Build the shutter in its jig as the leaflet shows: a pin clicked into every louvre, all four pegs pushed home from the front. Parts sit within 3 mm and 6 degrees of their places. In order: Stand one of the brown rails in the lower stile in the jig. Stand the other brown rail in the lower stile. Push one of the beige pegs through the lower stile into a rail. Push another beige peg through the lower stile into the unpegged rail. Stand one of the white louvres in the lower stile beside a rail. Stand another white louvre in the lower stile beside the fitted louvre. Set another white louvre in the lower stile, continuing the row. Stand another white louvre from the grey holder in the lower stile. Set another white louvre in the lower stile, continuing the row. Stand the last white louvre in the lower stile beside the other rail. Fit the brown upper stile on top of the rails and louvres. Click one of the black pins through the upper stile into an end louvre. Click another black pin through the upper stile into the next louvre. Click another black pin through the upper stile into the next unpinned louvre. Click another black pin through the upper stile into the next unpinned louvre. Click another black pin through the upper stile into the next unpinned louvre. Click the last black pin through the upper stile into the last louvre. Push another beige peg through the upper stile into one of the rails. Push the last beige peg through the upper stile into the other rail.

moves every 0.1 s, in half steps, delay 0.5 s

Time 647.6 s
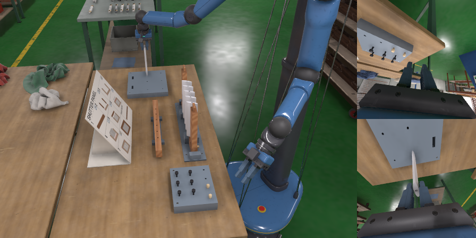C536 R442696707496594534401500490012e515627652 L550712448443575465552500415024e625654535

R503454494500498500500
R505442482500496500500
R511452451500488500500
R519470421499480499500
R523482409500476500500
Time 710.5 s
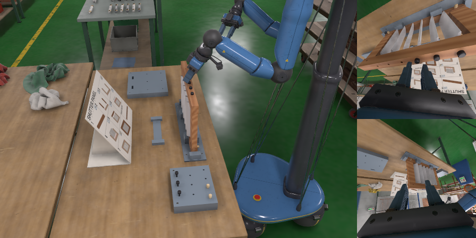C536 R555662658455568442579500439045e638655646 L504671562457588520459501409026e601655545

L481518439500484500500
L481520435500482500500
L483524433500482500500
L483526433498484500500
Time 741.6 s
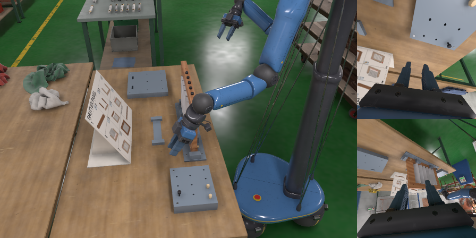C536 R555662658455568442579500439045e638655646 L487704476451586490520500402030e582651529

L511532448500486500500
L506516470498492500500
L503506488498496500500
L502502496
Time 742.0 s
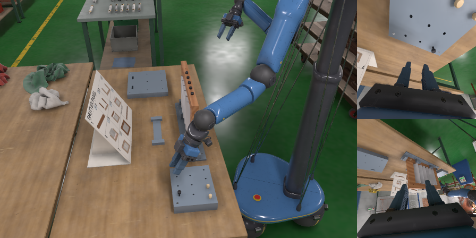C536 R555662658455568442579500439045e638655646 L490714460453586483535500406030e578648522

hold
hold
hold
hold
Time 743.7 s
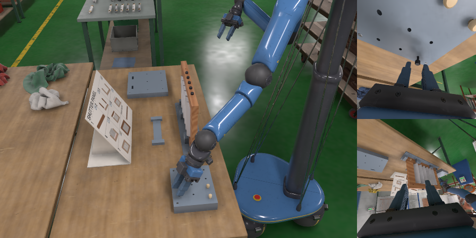C536 R555662657455568442579500439045e638655646 L492729450455587478543500410030e570642512

hold
hold
hold
hold
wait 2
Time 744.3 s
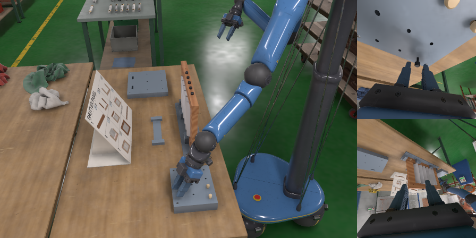C536 R555662658455568442579500439045e638655646 L492730450455587478543500410030e569641511

hold
L502486500
L502470500
L500450500
L500434504
L499432520500504500500
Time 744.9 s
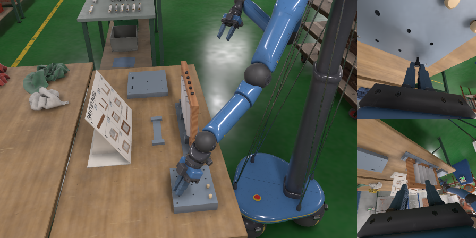C536 R555662658455568442579500439045e638655646 L492730450455587478543500410012e569641511

L496438540500510500500
L493446566502518500500
L491452588502524500500
L489456596500526502500
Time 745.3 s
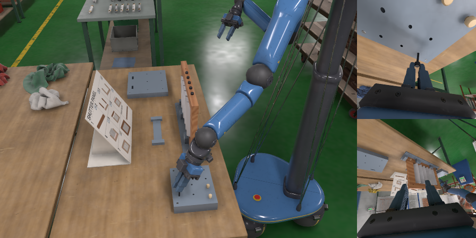C536 R554662657455568442579500439045e638655646 L492723449455587478543500410012e572643514

L489458592500526502500
L490464576500522502500
L491468564502518500500
L488464569502520500500
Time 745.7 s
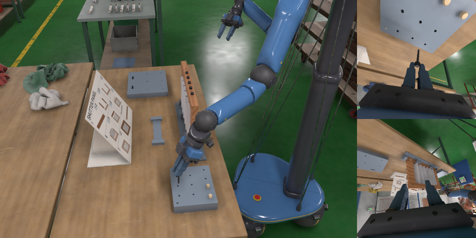C536 R555662658455568442579500439045e638655646 L491709458454587482536500407012e578648521

L488456579500522502500
L490460576500520502500
L490462568502518502500
L491462566502518500500
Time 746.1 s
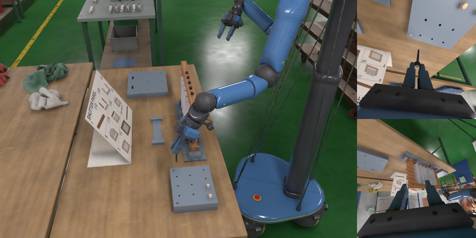C536 R555662658455568442579500439045e638655646 L489700477450586490519499402012e583651530

L490460570500520500500
L490460576500520502500
L490458576500520502500
L492462570502520500500
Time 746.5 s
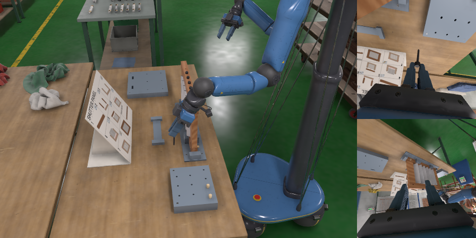C536 R555662657455568442579500439045e638655646 L487691493449586497504499400012e586652534

L493466564502518500500
L492462570500518502500
L494458580500522502500
L498462574500520500500
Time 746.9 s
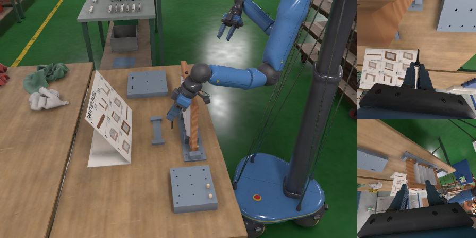C536 R555662658455568442579500439045e638655646 L485683509448586505490499401012e586653537

L499468564500518500500
L500468570500520500500
L504464580500522500500
L506468576500520500500
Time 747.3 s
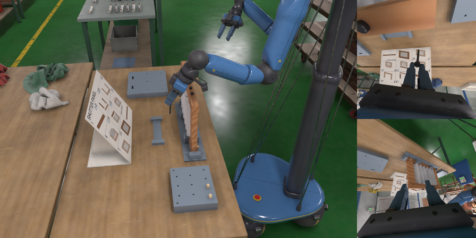C536 R555662658455568442579500439045e638655646 L483674524449585512476499403012e585652539

L506472570500518500500
L508476571502520500500
L514476575502522500500
L518478577500520500500
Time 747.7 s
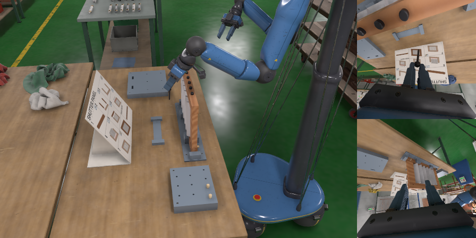C536 R555662658455568442579500439045e638655646 L483666541451585519461499408012e582652541

L520482577500520500500
L522486573500520498500
L524490571500520498500
L534492580500522498500
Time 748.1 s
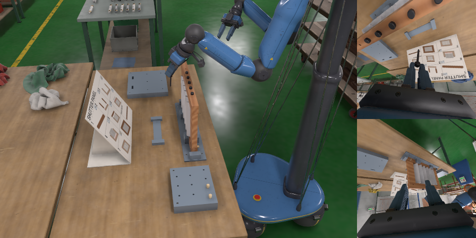C536 R555662658455568442579500439045e638655646 L484660557454585526448498415012e580651544

L543496590500524498500
L545502588500524498500
L542506576500522496500
L528512547500514496500
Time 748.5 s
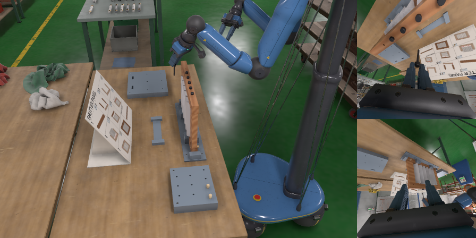C536 R555662658455568442579500439045e638655646 L489656574459585532435498424012e578651547

L511518519
L504514504502502500500
hold
L500502498
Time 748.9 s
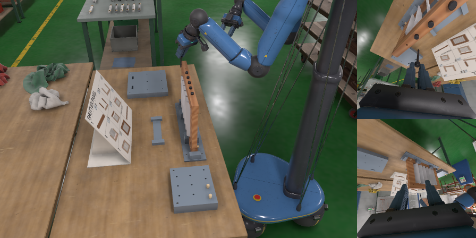C536 R555662658455568442579500439045e638655646 L497655593467586538423499436012e580651552

hold
hold
hold
hold
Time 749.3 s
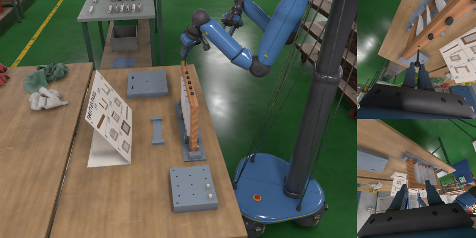C536 R555662658455568442579500439045e638655646 L501658600471586541419500441012e581651553

hold
L500502500498500500500
L502506500496500498500
L502510502494500498500
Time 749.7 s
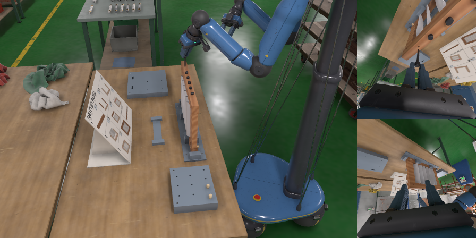C536 R555662658455568442579500439045e638655646 L501659599471586541419500441012e582651552

L502510502496500498500
L502510502
L502510500498500500500
L500510498
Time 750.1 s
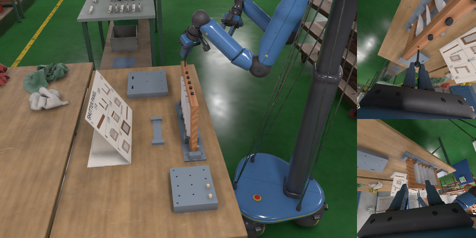C536 R555662658455568442579500439045e638655646 L501659599471587540419500441012e582651552

L500510500
L500512500
L500512500
L500510500
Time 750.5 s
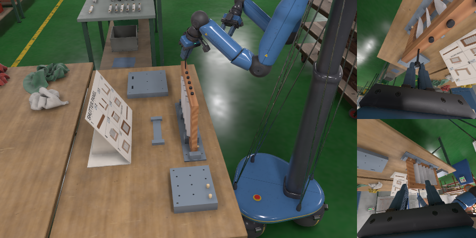C536 R555662658455568442579500439045e638655646 L502662600472588538419500441012e582651553

L500510500
L500510500
L502510500
L502512500
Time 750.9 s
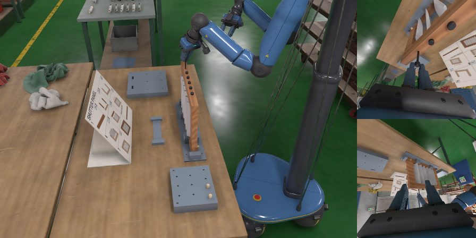C536 R555662658455568442579500439045e638655646 L502664600472588537419499441012e583652553

L500514500
L500516500
L500514500
L500516500
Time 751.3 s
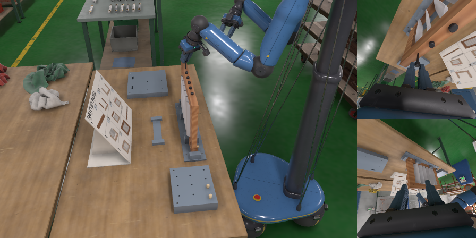C536 R555662658455568442579500439045e638655646 L501666600472588537419499441012e584652552

L500518500
L500522500
L498522500
L500520500
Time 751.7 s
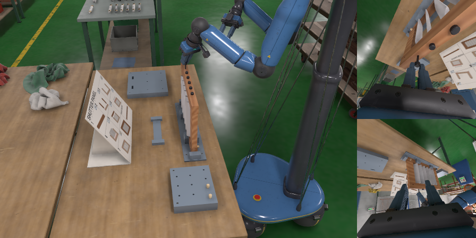C536 R555662658455568442579500439045e638655646 L502668600472588537419499441012e585652552

L500518500
L500518500
L500518500
L500518500
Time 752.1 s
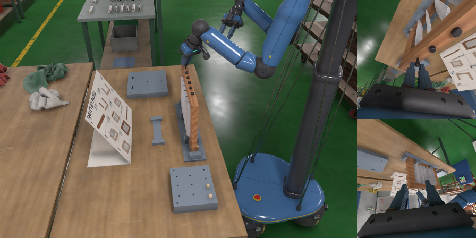C536 R555662658455568442579500439045e638655646 L502671600471588538419499441012e586652551

L500516500
L500510500
L500504500
L500500500
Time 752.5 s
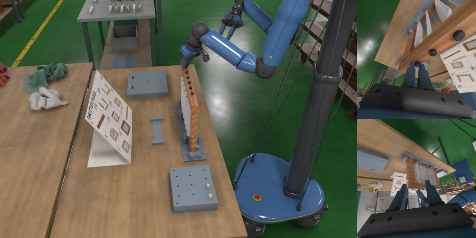C536 R555662658455568442579500439045e638655646 L502673600472588538419499441012e587653551

hold
hold
hold
L500500500500500500514
hold
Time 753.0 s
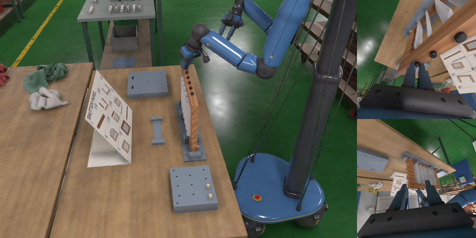C536 R555662658455568442579500439045e638655646 L502674600471588538419499441012e587653551

hold
hold
hold
hold
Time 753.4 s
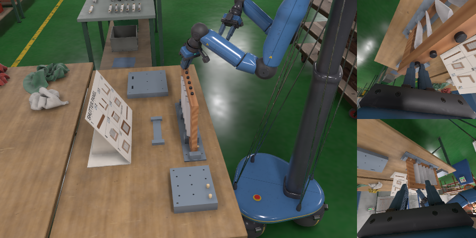C536 R555662658455568442579500439045e638655646 L502674600472588537419499441012e587653551

hold
hold
L502486500
L500474496500500500504
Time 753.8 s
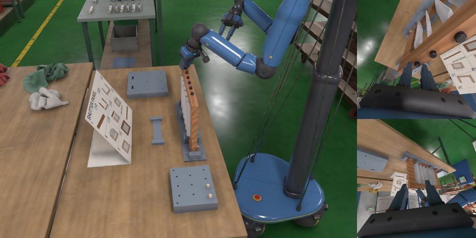C536 R555662658455568442579500439045e638655646 L501674600472588537419499441026e587653551

L493464482496502500500
L484462461492504498500
L473478433486506497500
L467502410480508497500
L467512400478510497500
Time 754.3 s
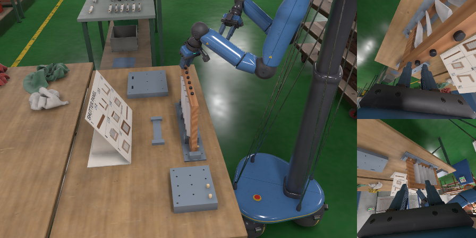C536 R555662658455568442579500439045e638655646 L502672600472588537419499441026e587653551

L471512402480510497500
L478512419482506495500
L483510433484506497500
L486512427484506497500
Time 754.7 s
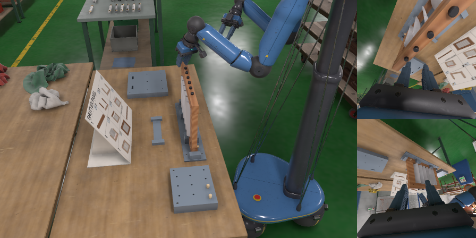C536 R555662658455568442579500439045e638655646 L497667588474591531417496445030e581651551

L486516413482506495500
L488516415482508495500
L492514423484506497500
L496516426484506495500
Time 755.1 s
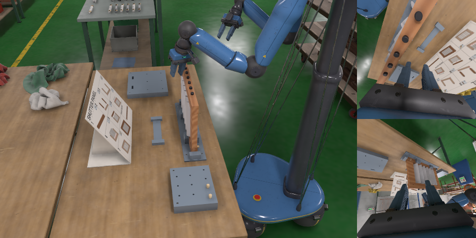C536 R555662657455568442579500439045e638655646 L491669569479596520413491451030e575650548

L498516424484506495500
L498520420482506495500
L500522416482508495500
L504520424484508495500
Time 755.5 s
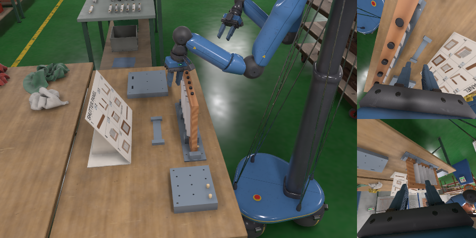C536 R555662658455568442579500439045e638655646 L489673551483598509410488457030e572649545

L506520432484506495500
L508524424482506495500
L512528415482506493500
L514526423482506493500
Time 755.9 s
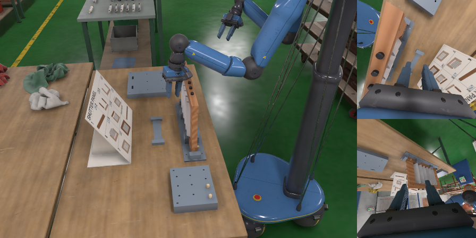C536 R555662658455568442579500439045e638655646 L488677534487599498408487464030e570648542

L513524435484506495500
L520528433482506495500
L524534425480508493500
L524532427482508493500
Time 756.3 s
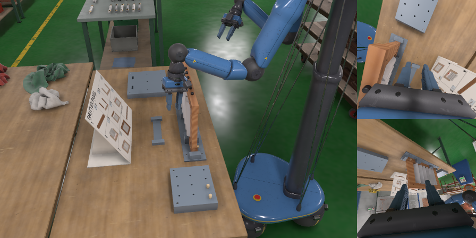C536 R555662658455568442579500439045e638655646 L489682516490599486405487470030e570648539

L523532435482506495500
L525534439482506495500
L529536437482508493500
L533538438480508493500
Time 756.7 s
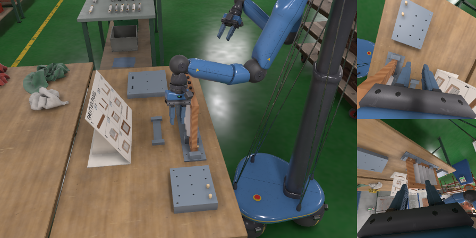C536 R555662658455568442579500439045e638655646 L493689500494596474403488477030e572648536

L537542438478506493500
L537540446480506495500
L534538454482506495500
L543546450478508493500
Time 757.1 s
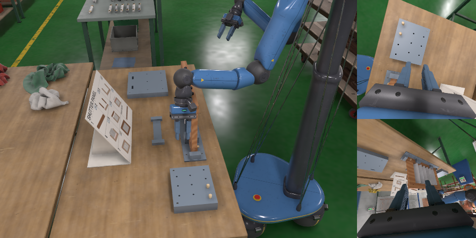C536 R555662658455568442579500439045e638655646 L499697485497592462402490484030e575649535

L551556443474508493500
L555558447474508493500
L550552457478508493500
L538536470484506495500
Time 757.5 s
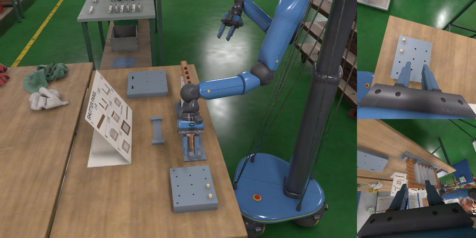C536 R555662658455568442579500439045e638655646 L506705473499586449401493490030e580651534

L521522483490504497500
L508510492494502500500
hold
L502500500
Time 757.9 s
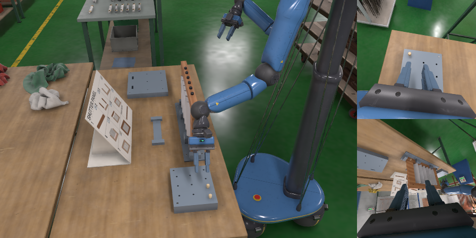C536 R555662658455568442579500439045e638655646 L517718461501576434400498497030e585652535

hold
hold
hold
hold
